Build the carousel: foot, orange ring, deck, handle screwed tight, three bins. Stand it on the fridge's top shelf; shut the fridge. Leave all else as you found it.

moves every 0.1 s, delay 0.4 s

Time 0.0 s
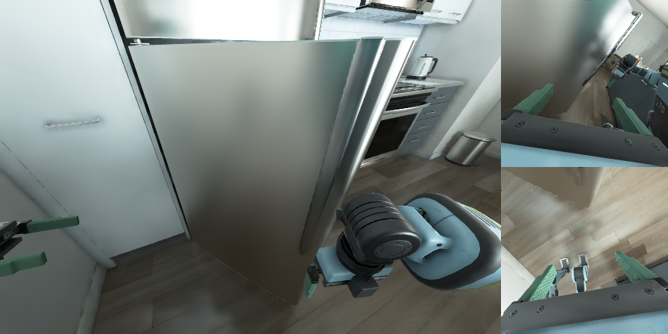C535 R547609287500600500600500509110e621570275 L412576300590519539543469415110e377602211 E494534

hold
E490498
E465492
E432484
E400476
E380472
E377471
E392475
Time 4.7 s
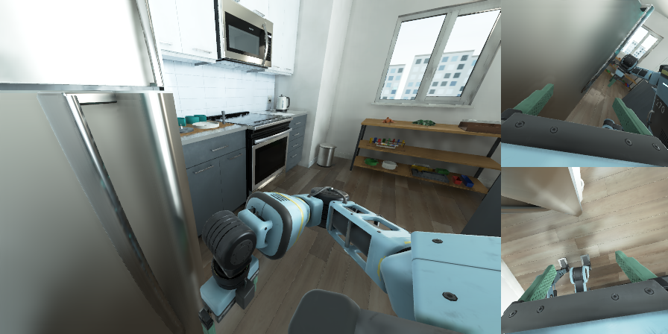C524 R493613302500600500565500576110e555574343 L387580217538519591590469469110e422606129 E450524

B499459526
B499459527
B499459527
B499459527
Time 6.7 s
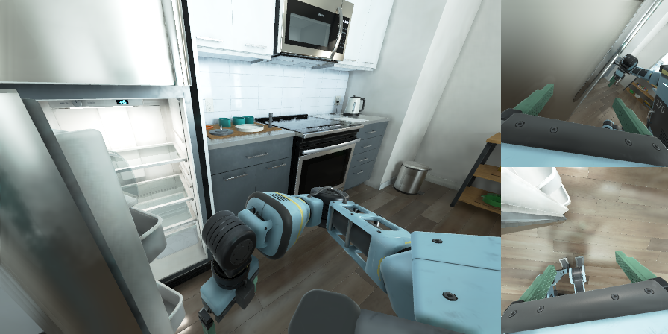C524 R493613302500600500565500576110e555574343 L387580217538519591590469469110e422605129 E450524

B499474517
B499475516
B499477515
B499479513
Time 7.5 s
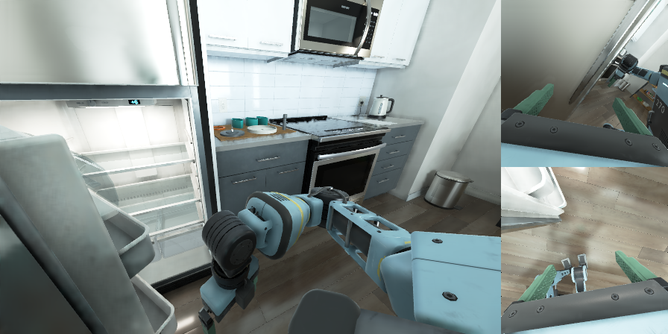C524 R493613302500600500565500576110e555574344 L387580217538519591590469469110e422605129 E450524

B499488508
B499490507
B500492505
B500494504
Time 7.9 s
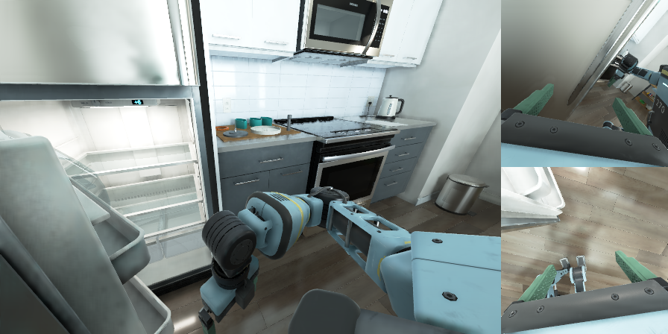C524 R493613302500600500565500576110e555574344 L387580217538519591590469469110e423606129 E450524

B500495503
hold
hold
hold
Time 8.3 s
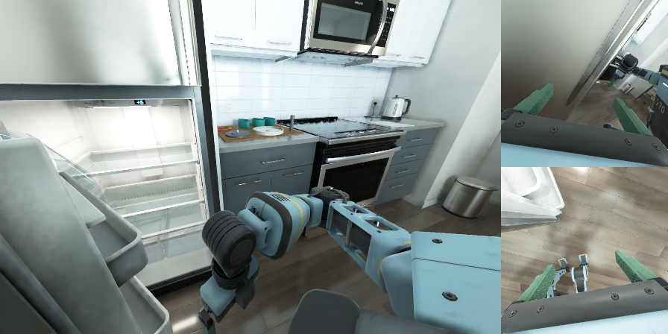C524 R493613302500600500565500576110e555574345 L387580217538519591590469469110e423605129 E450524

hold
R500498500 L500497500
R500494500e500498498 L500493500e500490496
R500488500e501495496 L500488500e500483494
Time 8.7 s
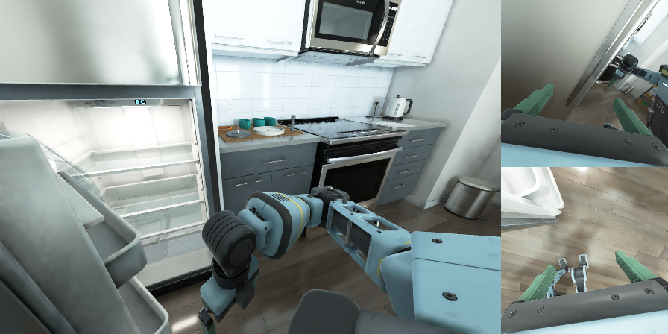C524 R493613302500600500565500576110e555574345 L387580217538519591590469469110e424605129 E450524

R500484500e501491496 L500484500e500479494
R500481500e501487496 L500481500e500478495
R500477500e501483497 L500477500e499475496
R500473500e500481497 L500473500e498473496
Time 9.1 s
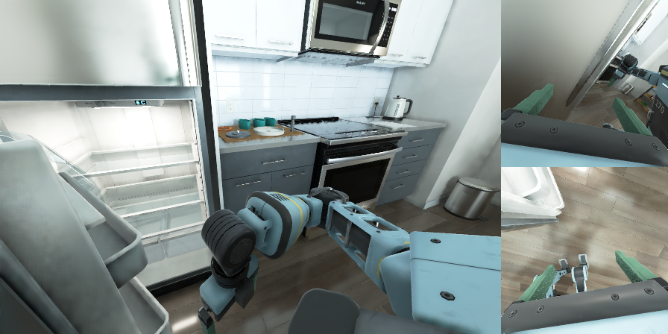C524 R492613302500600500565500576110e554576345 L387579217538519591590469469110e423606129 E450524

R500475500e500481497 L500474500e498474496
R500477500e500482497 L500476500501500501500e499476497
R500479500501500500500e501482498 L500479500e500478498
R500478500e501481498 L500479500e499477498
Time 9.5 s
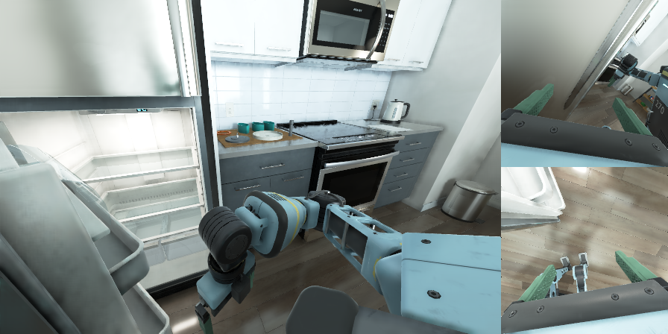C524 R491612304500600500565500576110e553578345 L385579219538519591590469469110e421604128 E450524

R500480500e502481498 L500480500e500478498
R499479500e502481498 L500479500e500477499
R499478500e502480497 L500478500e500477499
R500476500500500501500e502478498 L500476500e500475499
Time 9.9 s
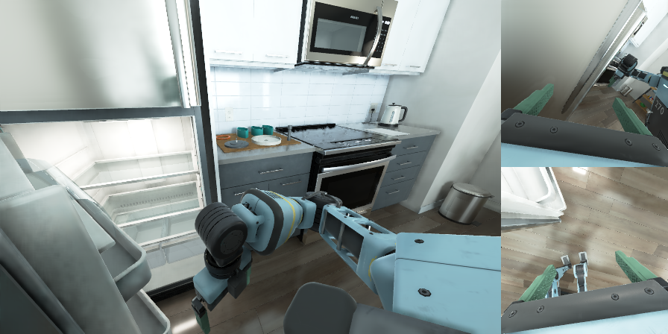C524 R489611306500600501565499576110e551579345 L383577220538518591590470469110e418603129 E450524

R500476500e502478498 L500476500e499475498
R500478500e502479498 L500478500e500477499
R500480500e502480497 L500480500e501478500
R500479501e502478497 L500479500e501477499
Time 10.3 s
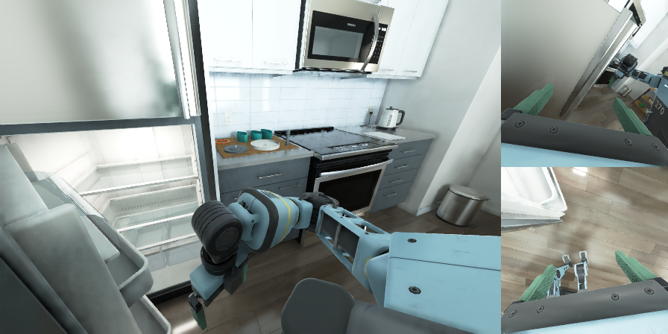C524 R486611307500600501565500576110e549581346 L381578222538518591590470469110e416602130 E450524

R500480500e502479497 L500479500e501477499
R500479500e502479496 L500478500e501477499
R500479500e503478496 L500479500e501476499
R500478501e504477496 L500479500e502476499
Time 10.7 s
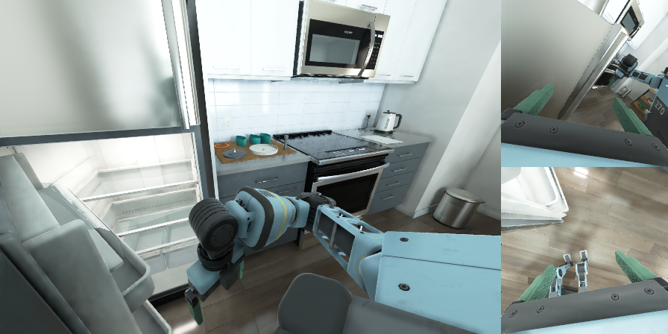C524 R484611310499600501565500576110e547581347 L379578224538518591590470469110e414602131 E450524

R500480500e504477495 L500479500501500501500e502476500
R500480500e504477494 L500480500e503476500
R500479500e505476493 L500479499500500500500e503475499
R500479500e506476492 L501480500e503474500
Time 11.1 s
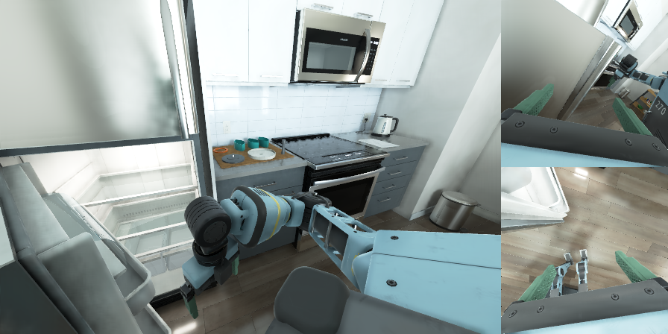C524 R481612313499600501565500576110e545582348 L376579227538518591590470469110e410602134 E450524

R500480499e506476491 L501481500e504474500
R501484499e507478490 L500485500e504475500
R501489500e508480489 L499489500499500499500e505477501
R501494500e505488491 L499494500e503484501
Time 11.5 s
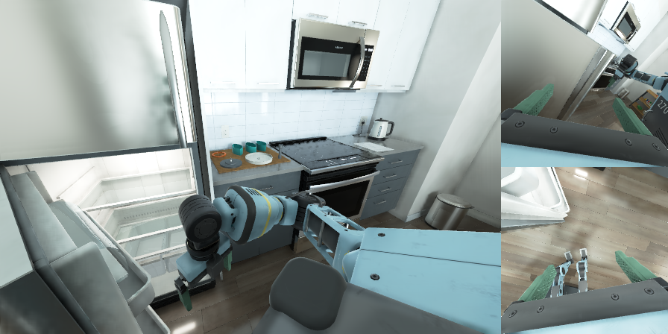C524 R475614317499600501565500576110e541583350 L370580231537518591590471468110e406603138 E450524

R500499500499500499500e502498494 L499500501499500499500e502491499
R501503499 L500505501
hold
hold
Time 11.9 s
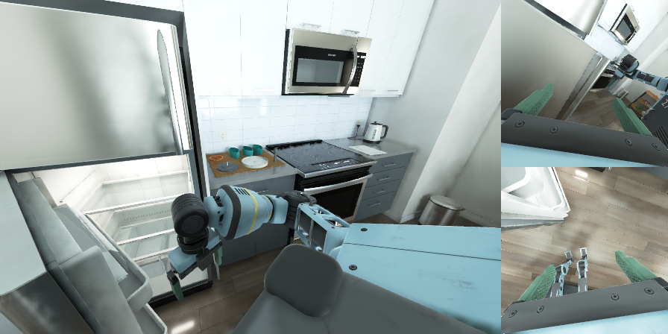C524 R467618324499600501565500576110e536584353 L362584238538518591590470468110e400602146 E450524

hold
hold
hold
B499498500
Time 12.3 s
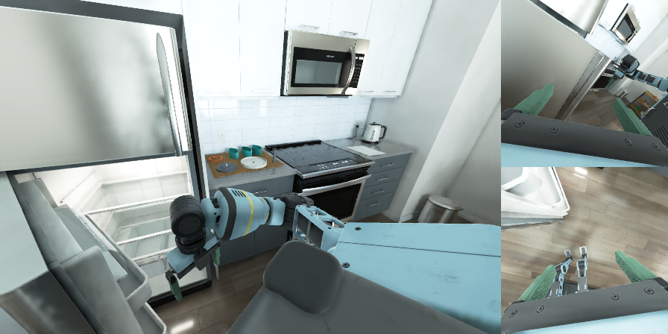C524 R467620325501600500565500576110e536584352 L361587239538519591590469469110e400601146 E450524

B498496500
B497494500
B496493500
B495491500
B494489500
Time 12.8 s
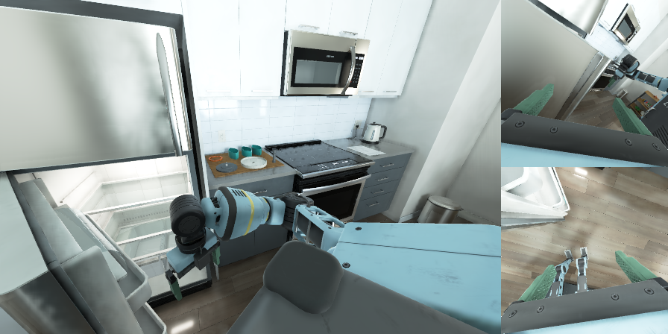C524 R467620325500600500565500576110e536584353 L361587239538519591590469469110e400601146 E450524

L500499500 B493487500
B492485500
B491483499
B490482499
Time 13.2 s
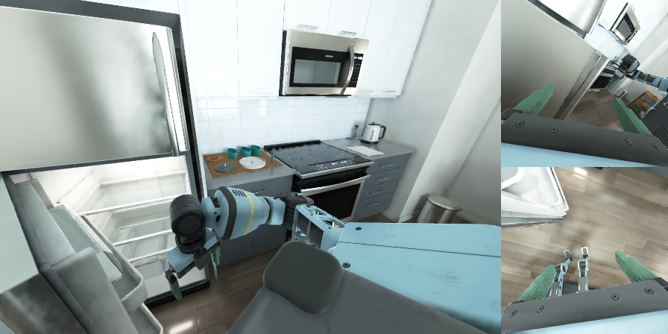C524 R467619325500600500565500576110e536584352 L361587239538519591590469469110e400601146 E450524

B489481500
B488479500
B487477500
B486475500
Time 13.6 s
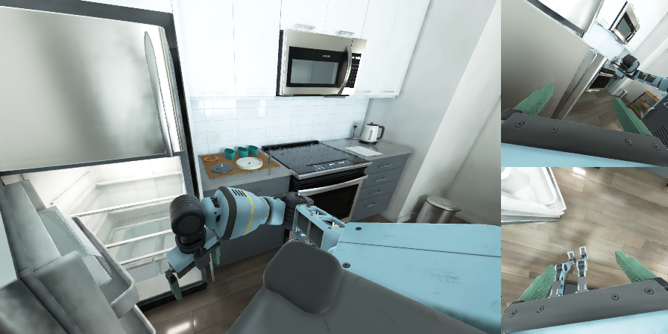C524 R467619325500600500565500576110e536584352 L361587239538519591590469469110e399601146 E450524

B486474500
B485472499
B484471499
B483470499
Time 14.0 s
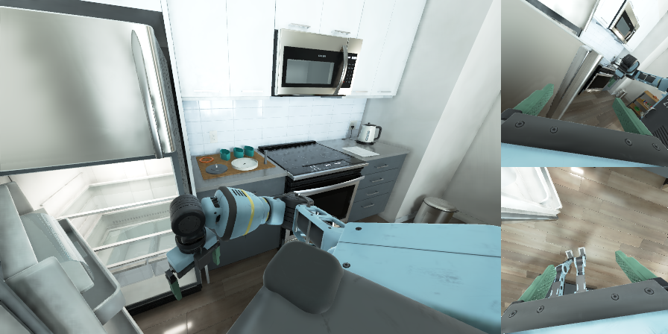C524 R467619325500600500565500576110e536584353 L361587239538519591590469469110e400601146 E450524

B482469500
B482467500
B482466500
B481465499
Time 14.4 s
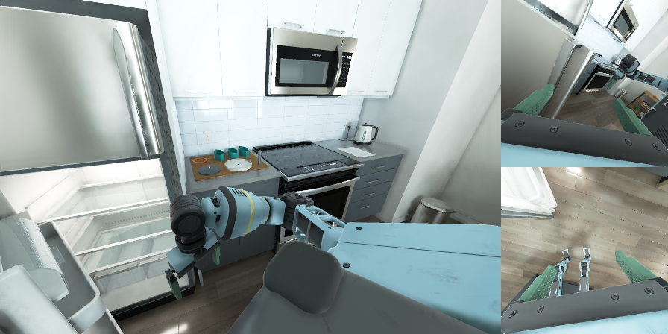C524 R467619325500600500565500576110e536584352 L361586239538519591590469469110e399601146 E450524

B480465499
B479464499
B479462500
B479461500
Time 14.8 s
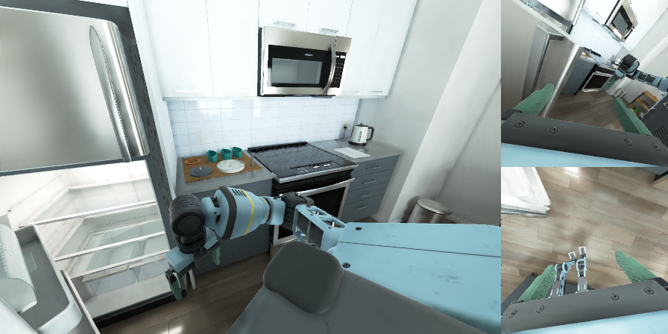C524 R467619325500600500565500576110e536584353 L361586239538518591590469469110e399601146 E450524

B479461499
B478461499
B478460499
B478460500
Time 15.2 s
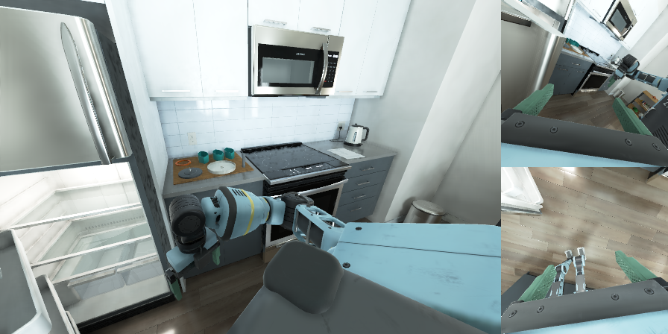C524 R467619325500600500565500576110e536584353 L361586239538518591590469469110e399601147 E450524

B477459500
B477459499
B477459499
B477458499
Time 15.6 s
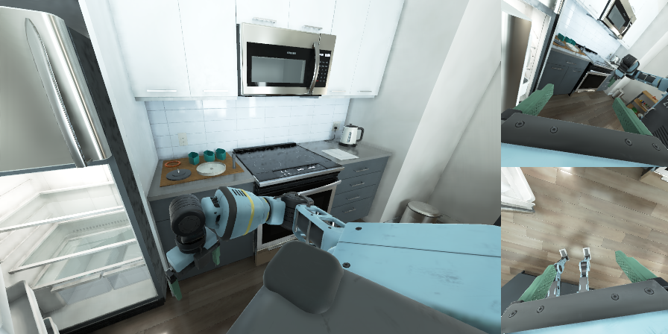C524 R467619325500600500565500576110e536584353 L361586239538519591590469469110e399601146 E450524

B477458500
B477459500
B477459499
B477459499
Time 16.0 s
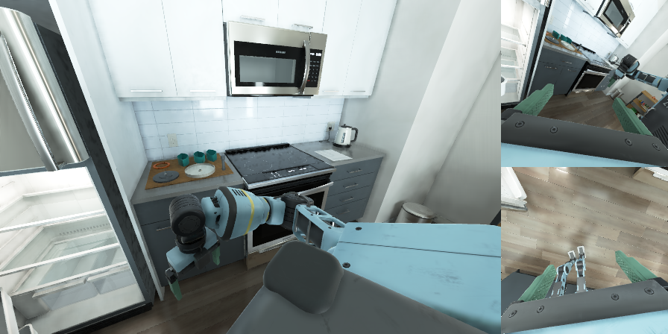C524 R466619325500600500565500576110e536584352 L361586239538519591590469469110e399601146 E450524

R500500500 B478460499
B478460500
B478460500
B478461499
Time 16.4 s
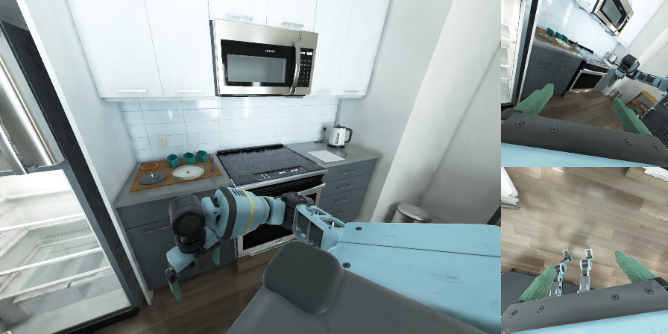C524 R467619325500600500565500576110e536584352 L361586239538519591590469469110e399601146 E450524

B479462499
B480463499
B480463500
B480464500
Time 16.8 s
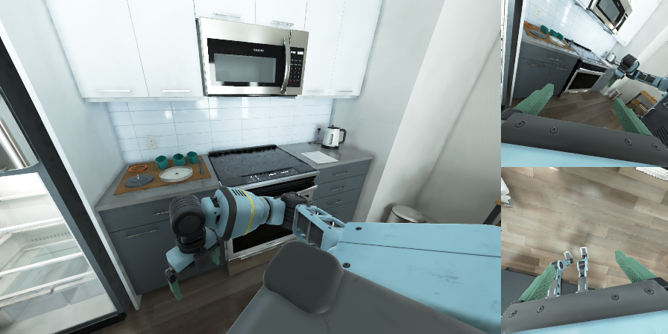C524 R466619325500600500565500576110e536584352 L361586239538519591590469469110e399601146 E450524

B480465500
B481467499
B482468499
B483469499
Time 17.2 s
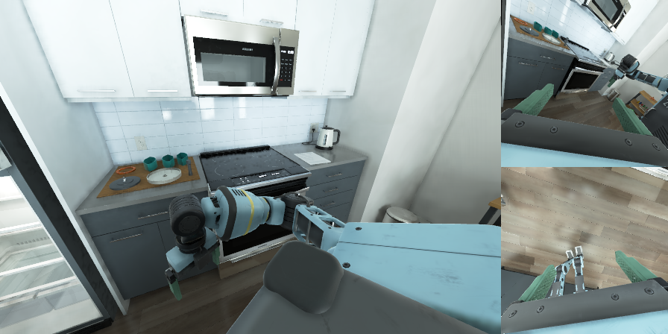C524 R466619325500600500565500576110e536584352 L361586239538519591590469469110e399601146 E450524

B484470500
B484471500
B485472500
B485474499
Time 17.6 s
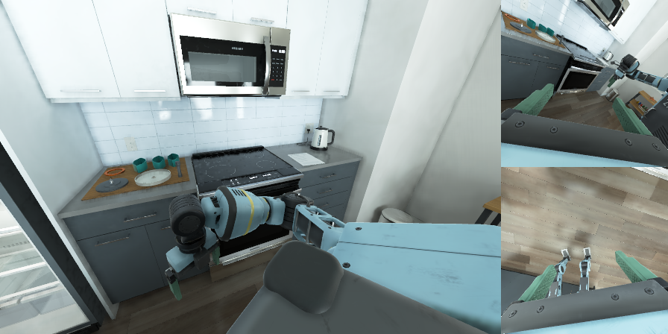C524 R466619325500600500565500576110e535584353 L361586239538519591590469469110e399601146 E450524

B486475499
B487477500
B489479500
B489480500
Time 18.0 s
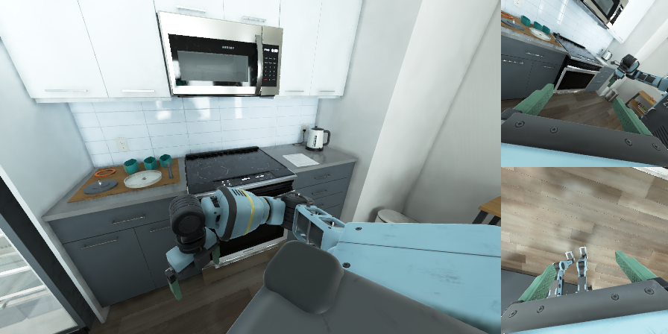C524 R466619325500600500565500576110e535584352 L361586239538519591590469469110e399601146 E450524

B490482500
B491484500
B492485499
B493487499
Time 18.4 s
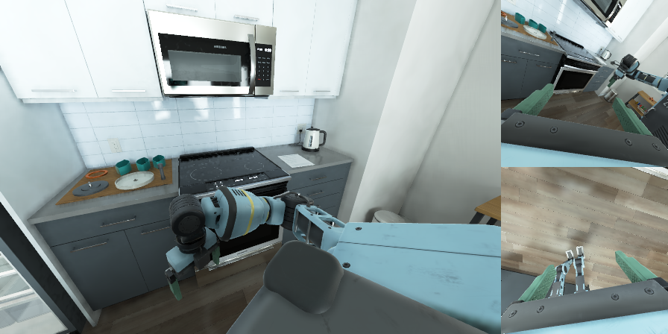C524 R466619325500600500565500576110e535584352 L361586239538519591590469469110e399601146 E450524

B494489500
B495491500
B496493500
B497495500
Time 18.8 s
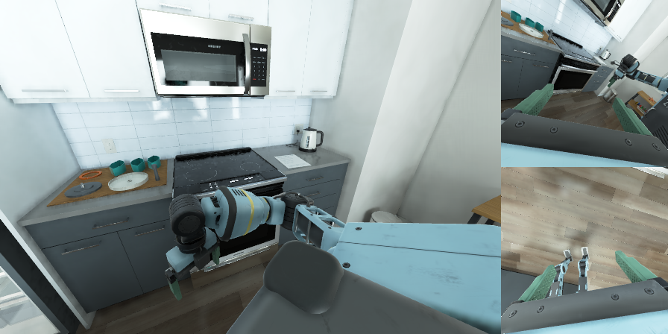C524 R466619325500600500565500576110e535584353 L361586239538519591590469469110e399601146 E450524

B498496500
hold
B502500499
B506501496
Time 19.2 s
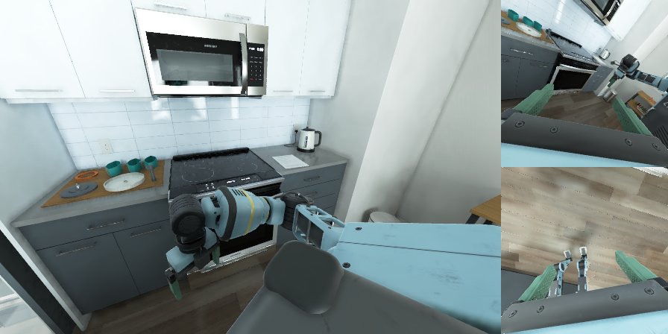C524 R466619325500600500565500576110e535584352 L361586239538519591590469469110e399601146 E450524

B512502493
B519502489
B526502485
B531503482
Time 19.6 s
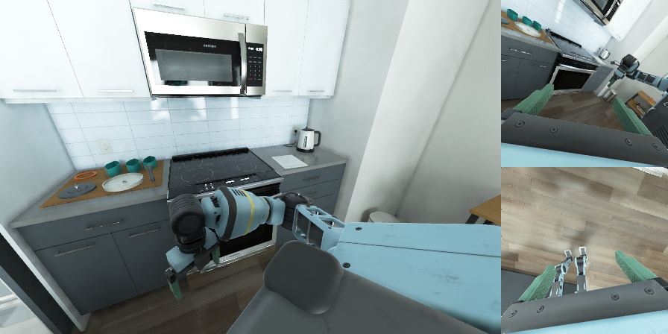C524 R466619325500600500565500576110e535584352 L361586239538519591590470469110e399601146 E450524

B537504479
B542504476
B547505473
B551505470
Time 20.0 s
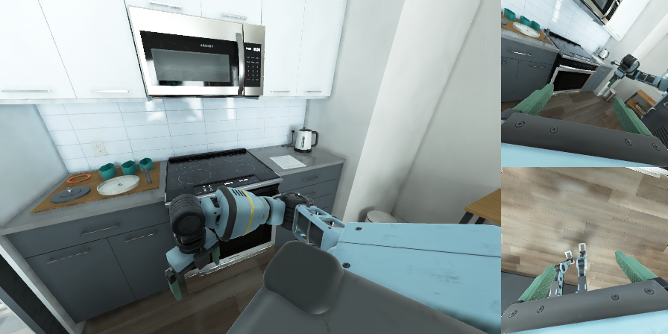C524 R466619325500600500565500576110e535584353 L361586239538519591590470469110e399601147 E450524

B556505467
B559505466
B563505464
B566506461
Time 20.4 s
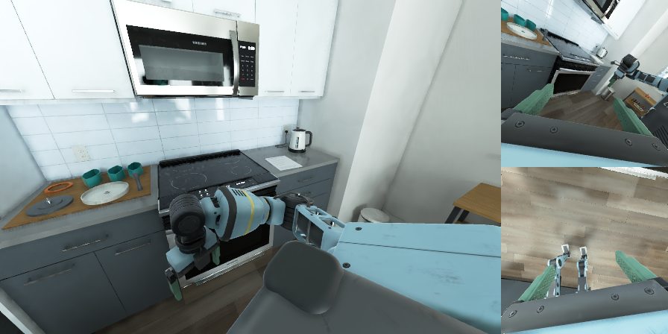C524 R466619325500600500565500576110e535584353 L361586239538519591590469469110e399601146 E450524

B568506460
B571506459
B573506458
B573506458
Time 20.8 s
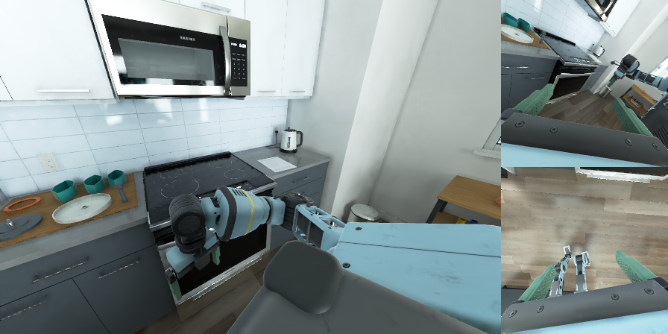C524 R466619325500600500565500576110e535584353 L361586239538519591590470469110e399601147 E450524

B574506457
B574506457
B573506457
B573506458
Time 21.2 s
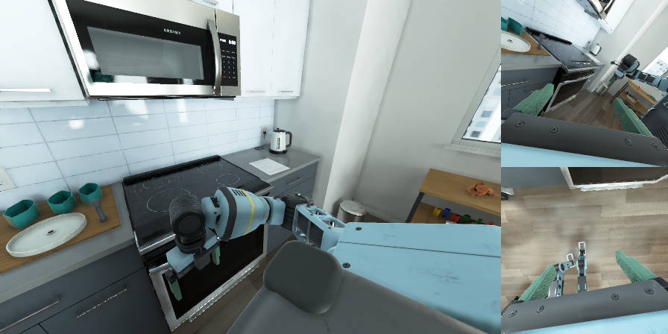C524 R466619325500600500565500576110e536584353 L361586239538519591590469469110e399601146 E450524

B572506459
B569506460
B566505461
B563505463
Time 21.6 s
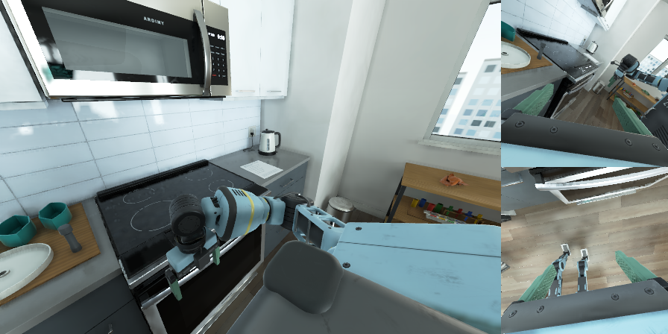C524 R467619325500600500565500576110e536584353 L361586239538519591590469469110e399601146 E450524

B560505465
B555505468
B551505470
B547505473
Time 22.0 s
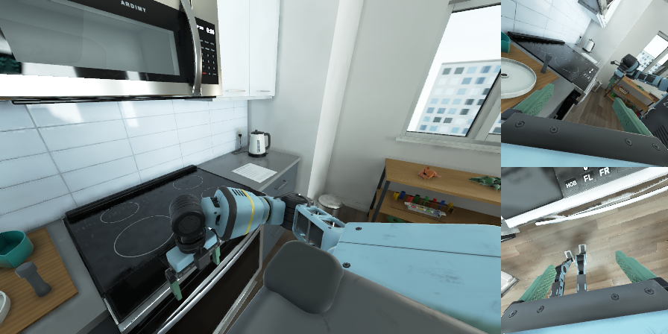C524 R467619325500600500565500576110e536584352 L361587239538519591590469469110e400601146 E450524

B542504476
B536504479
B530503482
B525503485
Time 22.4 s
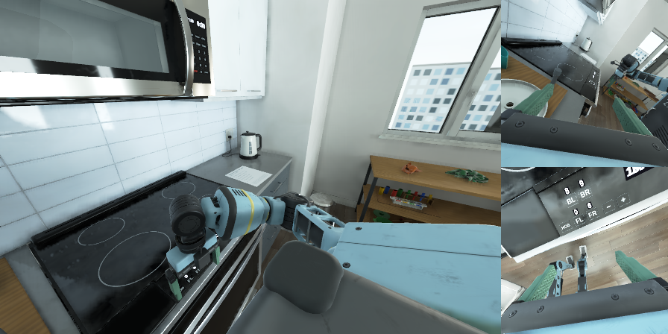C524 R467619325500600500565500576110e536584352 L361586239538519591590469469110e400601146 E450524

B519502489
B513502493
B507501496
hold
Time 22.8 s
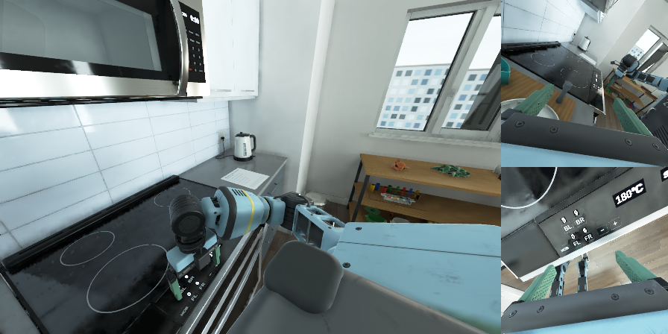C524 R467619324500600500565500576110e536584352 L361586239538519591590469469110e400601146 E450524

hold
hold
hold
hold
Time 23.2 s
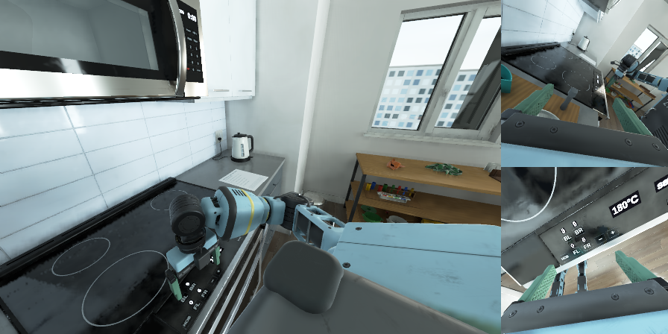C524 R467619324500600500565500576110e536584352 L361586239538519591590469469110e400601146 E450524

hold
hold
E502500
E514503
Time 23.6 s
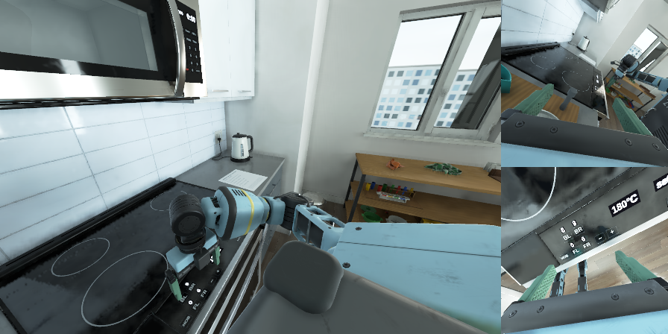C524 R466619325500600500565500576110e535584352 L361586239538519591590469469110e399601146 E450524

E539510
E570518
E602526
E629533
E648538
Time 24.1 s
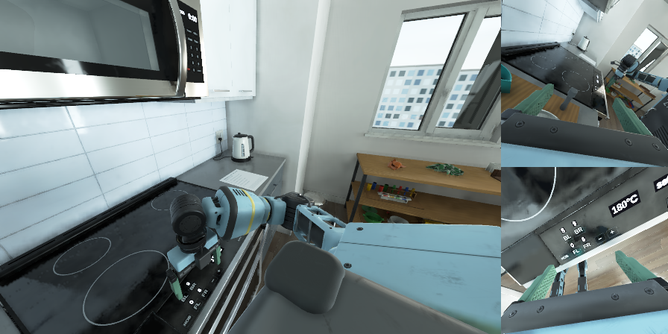C524 R468619325500600500566500575110e537584352 L361586241539519590590469468110e398601148 E451524

E658540
E658540
E648538
E628533
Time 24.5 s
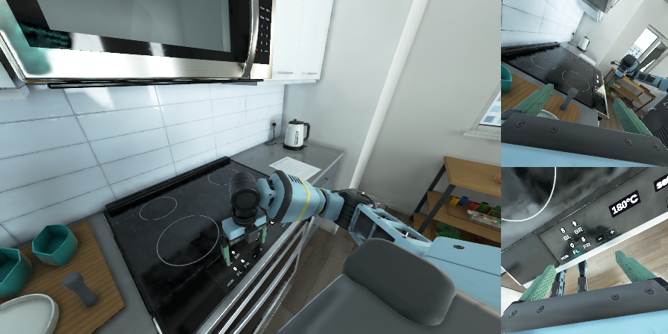C530 R505617331500600500589500546110e580582330 L376584292569519570572469437110e376599191 E472530

E601526
E567517
hold
hold
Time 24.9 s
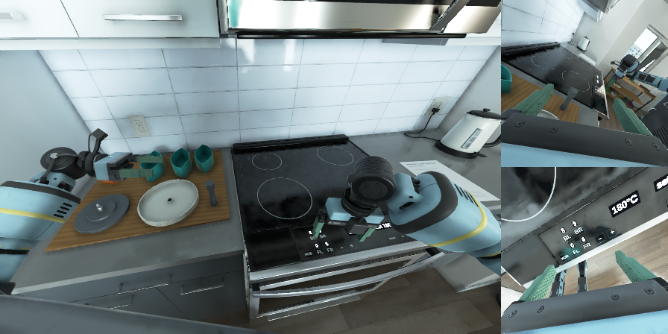C540 R568613307500600500598500480110e626578260 L442580357598519512517469406110e380595278 E511539

hold
hold
hold
hold
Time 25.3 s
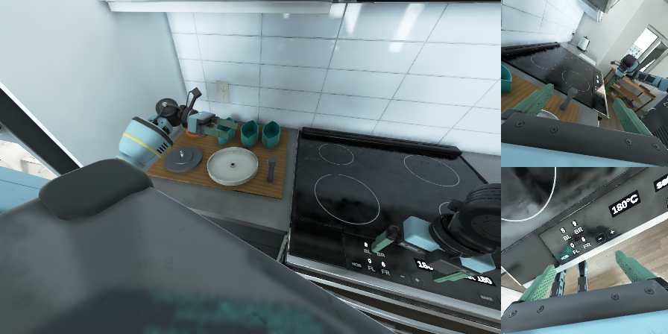C545 R591612279500600500585500447110e629576215 L491579370595519477483469406110e405593318 E531545

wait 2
L502498501500500499500
L504495503500499497500e501498502
L507492506501498495500e500497502
L509489509501496494500e500496504
L511487512500495492500e501495505
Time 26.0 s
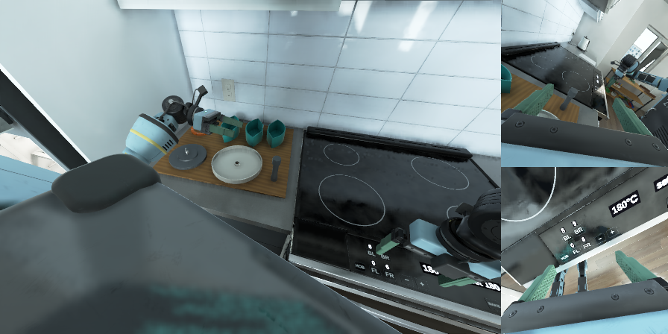C545 R592611277500600500584500446110e629576213 L493578370595518475481469407110e406593319 E532545

L512483516501494490500e502494506
L513481519501493490500e503492507
L513481523500491489500e503492507
L512479527499489489500e502491507
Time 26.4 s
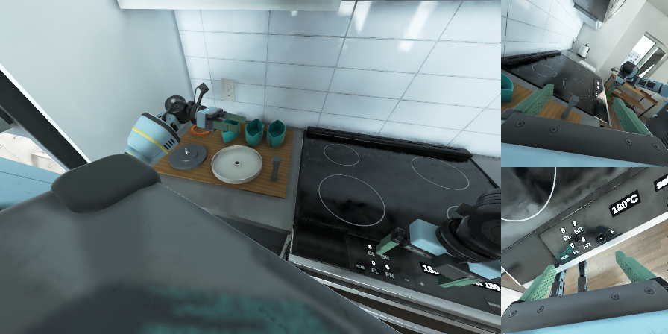C545 R592612277500600500584500446110e629576213 L496575373597511479483471406110e406592320 E532545

L511481532499486489500e502490508
L508483537498484489500e501489508
L504485541497482491500e501488507
L500489546497479493500e501487507
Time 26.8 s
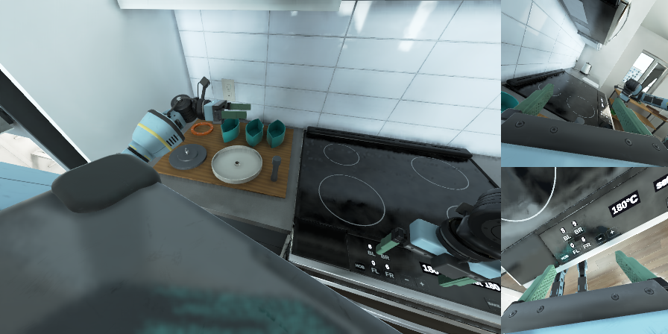C545 R592611278500600500584500446110e629576213 L502567382599496491490474404110e408589323 E532545

L496494550496477494500e501486507
L490502552494476497500e500486507
L484507554493474500500e499486507
L477513554493473502500e499486506
